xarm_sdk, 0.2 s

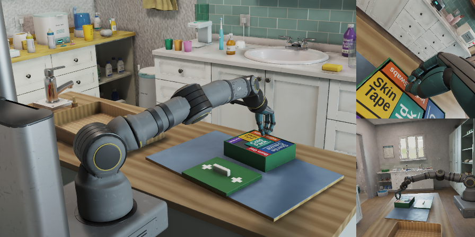R 718 -75 77, 3 0 -100, 98 -20 3, 3, tips 13 32 104, 18 47 105, 3 48 105. Base. Camera -587 -741 657, 74 58 -34, 61 -79 -3
arm.set_servo_cartesian([718.2, -75.1, 77.5, 178.4, -0.3, 78.4])
arm.set_gripper_position(34)
arm.move_thumb(12.7, 31.6, 104.4)
arm.move_index(17.9, 47.3, 104.9)
arm.move_middle(3.4, 47.6, 104.8)
base.move(0.0, 0.0, 0.0)

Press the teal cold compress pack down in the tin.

arm.set_servo_cartesian([717.7, -75.6, 91.6, 178.3, -0.3, 78.4])
arm.set_gripper_position(37)
arm.move_thumb(12.8, 31.6, 104.7)
arm.move_index(17.9, 47.4, 104.7)
arm.move_middle(3.4, 47.0, 105.2)
